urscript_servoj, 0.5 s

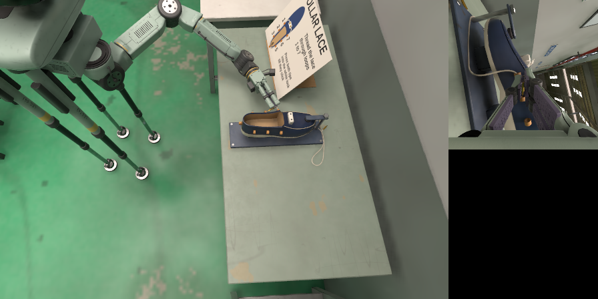R joints -65 99 112 87 -42 38 50, 893 47 127, 63 -77 1, -18 -13 98, 4. Torso joints 608. Base. Camera 809 -526 1024, -7 35 -93, 98 21 0
servoj([-1.1348, 1.7270, 1.9581, 1.5234, -0.7313, 0.6711, 0.8710])
rq_move(246)
set_torso([0.608])
set_base([0.000, 0.000, 0.0000])

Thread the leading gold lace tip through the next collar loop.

servoj([-1.0768, 1.7259, 1.9972, 1.4276, -0.6751, 0.8170, 0.8024])
rq_move(255)
